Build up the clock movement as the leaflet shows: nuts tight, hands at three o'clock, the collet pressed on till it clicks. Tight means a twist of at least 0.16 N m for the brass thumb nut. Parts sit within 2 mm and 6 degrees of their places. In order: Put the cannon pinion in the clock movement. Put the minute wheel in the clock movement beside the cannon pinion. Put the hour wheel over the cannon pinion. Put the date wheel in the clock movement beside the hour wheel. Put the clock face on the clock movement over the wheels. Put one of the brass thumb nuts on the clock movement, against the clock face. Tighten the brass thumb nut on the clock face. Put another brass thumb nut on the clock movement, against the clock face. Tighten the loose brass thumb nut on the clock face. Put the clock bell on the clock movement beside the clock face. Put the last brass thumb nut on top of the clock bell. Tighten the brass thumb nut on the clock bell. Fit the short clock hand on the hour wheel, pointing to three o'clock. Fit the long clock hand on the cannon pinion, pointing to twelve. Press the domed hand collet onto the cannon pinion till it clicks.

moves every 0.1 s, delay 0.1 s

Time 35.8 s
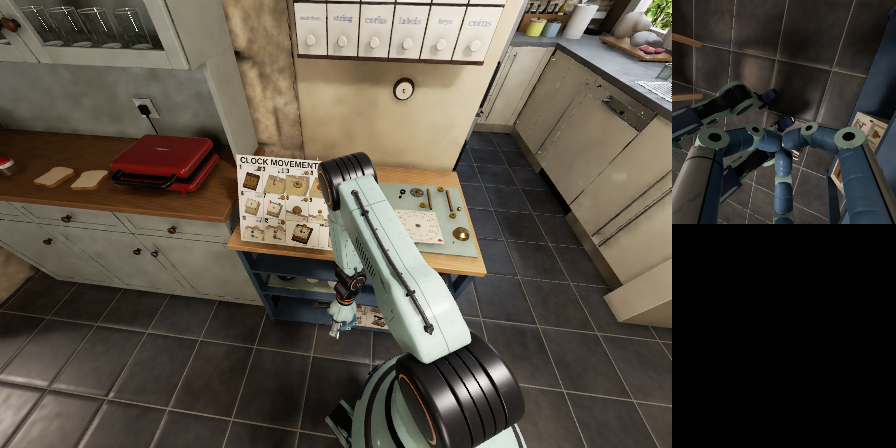C549 R503722327485594470543534584007t500489631i509502632m487507634e508573347

R498452503499507500500
R499451503499507500500
R498451503499506500500
R498451503499506500500
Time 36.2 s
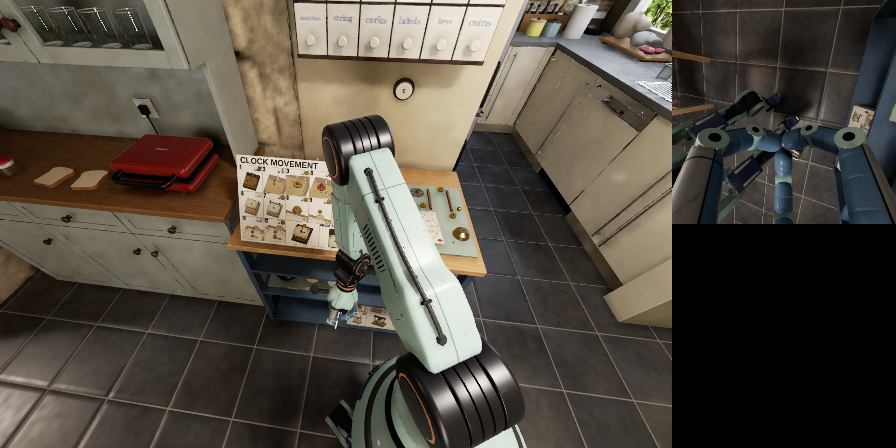C549 R502700328481594472551534579007t500489631i509502632m487507634e512552338

R499452504499507500500
R500452505499507500500
R503453507499507500500
R509457514499508500500
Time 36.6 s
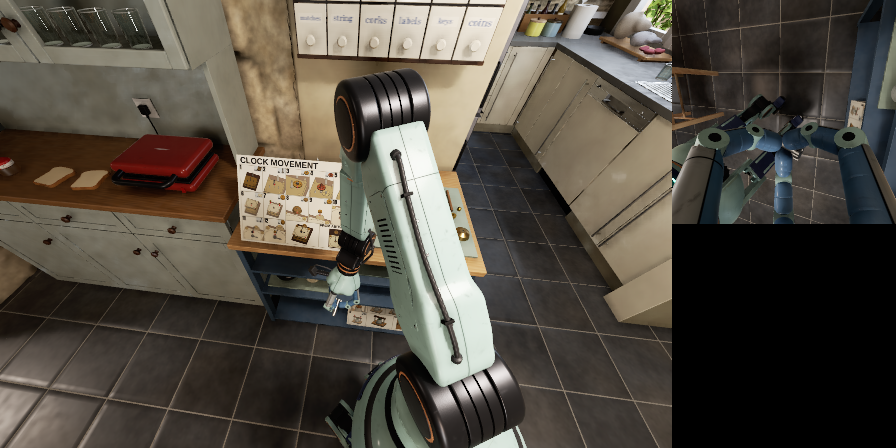C549 R502678330478594474559534573007t500489631i509502632m487507634e518533325

R517462522499510499500
R525473529500511499500
R530482533500511500500
R532489535500511500500
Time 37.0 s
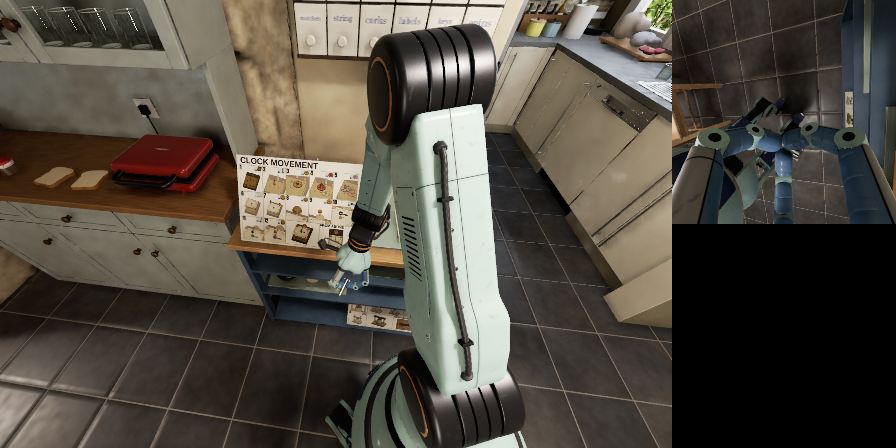C549 R511664341475594478570534563007t500489631i509502632m487507634e528525319

R533493535500510499500
R534494535500510499500
R533494534500510500500
R533494535500511500500
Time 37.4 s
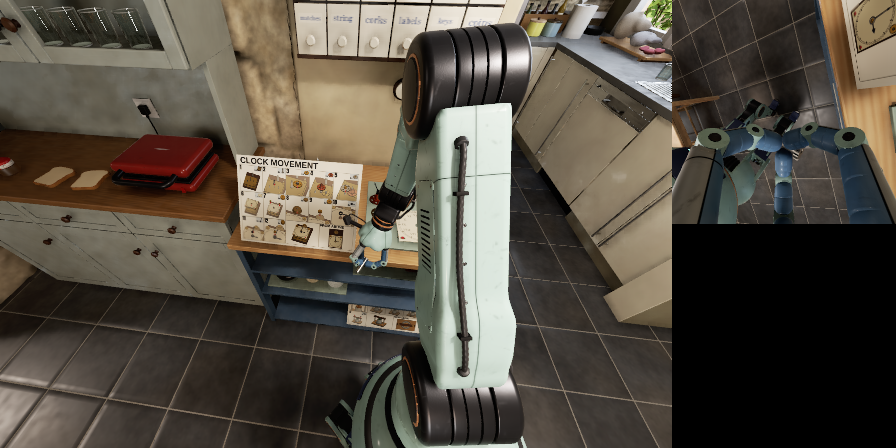C549 R525660356471594482579534551007t500489631i509502632m487507634e537527323

R532495536500511500500
R528498537500510500500
R523501537500508500500
R518503538500508499500
